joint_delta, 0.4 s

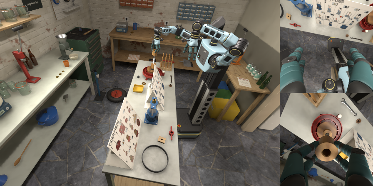R joints 109 39 -100 75 -76 95 97, 556 -229 338, 1 1 -100, -49 87 0, 34, tips 19 -24 130, 19 26 131, -19 26 131, -19 -25 130. L joints -4 140 35 97 -35 102 -58, 368 258 534, 0 0 -100, 0 -100 0, 112, tips 19 66 131, 19 -66 131, -19 -66 131, -19 66 131. Torso joints 812. Base. Camera 822 1283 1022, -6 -75 -66, -100 4 6

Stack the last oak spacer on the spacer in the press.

R493501499512497491511485t499527489i501455474m501455474r501544474 Lr500500500 B500500500
